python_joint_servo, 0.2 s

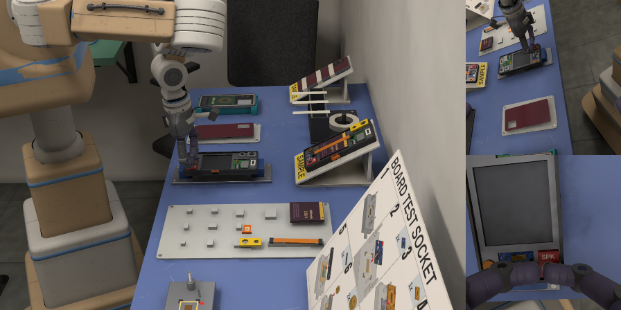R joints 91 38 -121 131 -66 -26 -59, 279 -258 52, 12 0 -99, -51 -86 -6, 1, tips 0 -10 129, 0 7 129. L joints 72 39 -46 126 -76 18 144, 297 66 302, -10 -74 -67, -83 43 -35, 126, tips 0 75 146, 0 -74 147. Torso joints 586. Base. Camera -22 -1456 800, 27 81 -51, 93 -35 -6
right.servo_j([1.593, 0.657, -2.105, 2.291, -1.152, -0.452, -1.037])
right.gripper.move(0.001)
right.move_thumb(0.000, -0.010, 0.129)
right.move_index(0.000, 0.007, 0.129)
left.servo_j([1.262, 0.684, -0.809, 2.195, -1.331, 0.307, 2.513])
left.gripper.move(0.126)
left.move_thumb(0.000, 0.075, 0.146)
left.move_index(0.000, -0.074, 0.147)
torso.move(0.586)
base.move(0.000, 0.000, 0.000)

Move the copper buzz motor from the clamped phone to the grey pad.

right.servo_j([1.567, 0.729, -2.052, 2.267, -1.090, -0.412, -0.807])
right.gripper.move(0.010)
right.move_thumb(0.000, -0.014, 0.130)
right.move_index(0.000, 0.013, 0.130)
